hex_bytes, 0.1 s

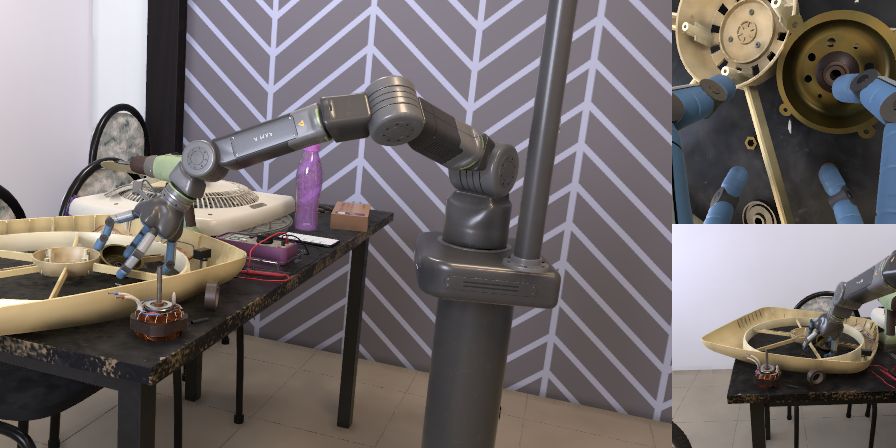R -379 379 1288, -57 82 -6, 80 57 18, 98, tips 0 -58 147, 58 0 147, 0 56 147, -58 0 147. Camera 426, 2 21 98, 100 -8 0

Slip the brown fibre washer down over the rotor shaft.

81C81F7ED800800800500800800800800800800800800800800800800
